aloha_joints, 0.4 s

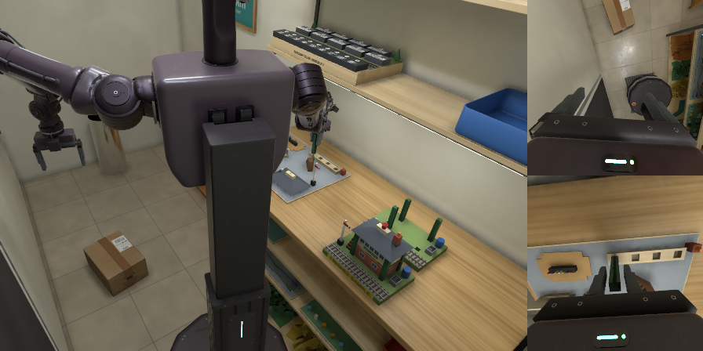R joints 41 23 25 35 1 -81 38, 558 -545 91, 0 0 -100, -95 -30 0, 30. L joints -48 121 12 96 -48 16 118, 436 461 208, 0 0 -100, 0 -100 0, 110. Torso joints 895. Base. Camera -728 169 941, 76 -28 -59, -31 -95 5
[-0.836, 2.105, 0.211, 1.671, -0.845, 0.283, 2.064, 1.00, 0.710, 0.403, 0.438, 0.606, 0.022, -1.407, 0.661, 0.28, 0.895, 0.000, 0.000, 0.000]

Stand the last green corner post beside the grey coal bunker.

[-0.836, 2.105, 0.212, 1.671, -0.845, 0.283, 2.064, 1.00, 0.708, 0.401, 0.437, 0.611, 0.022, -1.409, 0.662, 0.00, 0.895, 0.000, 0.000, 0.000]
